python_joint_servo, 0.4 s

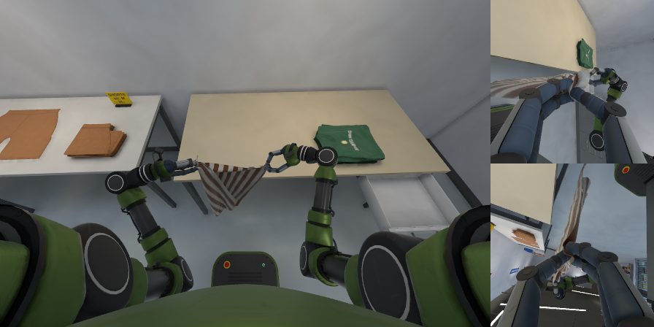R joints 12 2 112 67 -81 166, 491 -100 1075, -11 76 -64, -87 -38 -30, 0, tips 0 -9 144, 12 0 145, -12 3 146. L joints 33 -6 123 106 -100 101, 447 188 1161, 45 -76 -47, -9 -56 82, 0, tips 0 5 141, 12 -7 145, -12 -5 143. Torso joints 722. Base. Head 0 57. Camera 102 0 1714, 54 0 -84, 0 -100 0
right.servo_j([0.202, 0.041, 1.952, 1.165, -1.419, 2.905])
right.gripper.move(0.000)
right.move_thumb(0.000, -0.009, 0.144)
right.move_index(0.012, 0.000, 0.145)
right.move_middle(-0.012, 0.003, 0.146)
left.servo_j([0.578, -0.098, 2.140, 1.850, -1.737, 1.756])
left.gripper.move(0.000)
left.move_thumb(0.000, 0.005, 0.141)
left.move_index(0.012, -0.007, 0.145)
left.move_middle(-0.012, -0.005, 0.143)
torso.move(0.722)
base.move(0.000, 0.000, 0.000)
head.move(0.001, 1.002)

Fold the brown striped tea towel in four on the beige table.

right.servo_j([0.193, -0.013, 2.099, 1.101, -1.370, 2.880])
right.move_thumb(0.000, 0.018, 0.127)
right.move_index(0.012, -0.020, 0.133)
right.move_middle(-0.012, -0.020, 0.133)
left.servo_j([0.606, -0.150, 1.929, 1.803, -1.822, 1.501])
left.move_thumb(0.000, -0.016, 0.129)
left.move_index(0.012, 0.010, 0.135)
left.move_middle(-0.012, 0.011, 0.135)
head.move(-0.001, 1.003)
